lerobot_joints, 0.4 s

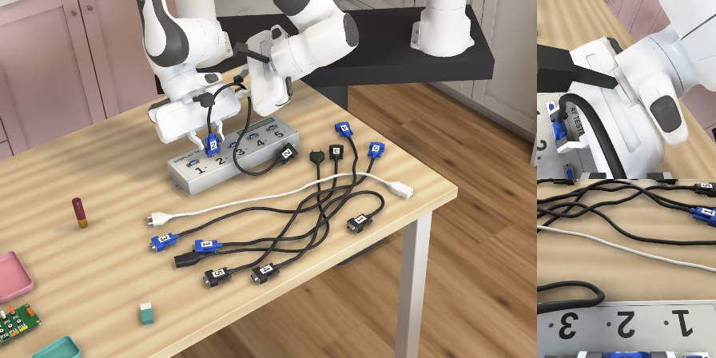R joints -24 31 36 115 118 9 -150, 688 -271 878, 63 43 -65, 56 -83 0, 30. L joints 16 45 31 85 59 37 -84, 626 -198 981, -9 -87 -48, -93 -10 34, 26. Camera 2045 -56 1852, -78 -5 -63, -2 100 -6
{"right_j1.pos": -24.4, "right_j2.pos": 31.4, "right_j3.pos": 35.6, "right_j4.pos": 114.9, "right_j5.pos": 118.4, "right_j6.pos": 8.7, "right_j7.pos": -149.7, "right_grip.pos": 37, "left_j1.pos": 15.7, "left_j2.pos": 44.5, "left_j3.pos": 30.5, "left_j4.pos": 85.0, "left_j5.pos": 59.1, "left_j6.pos": 36.8, "left_j7.pos": -83.8, "left_grip.pos": 32}

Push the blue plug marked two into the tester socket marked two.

{"right_j1.pos": -24.5, "right_j2.pos": 30.9, "right_j3.pos": 35.7, "right_j4.pos": 114.9, "right_j5.pos": 118.6, "right_j6.pos": 9.1, "right_j7.pos": -149.8, "right_grip.pos": 0, "left_j1.pos": 15.7, "left_j2.pos": 44.5, "left_j3.pos": 30.6, "left_j4.pos": 85.1, "left_j5.pos": 59.1, "left_j6.pos": 36.8, "left_j7.pos": -83.9, "left_grip.pos": 0}
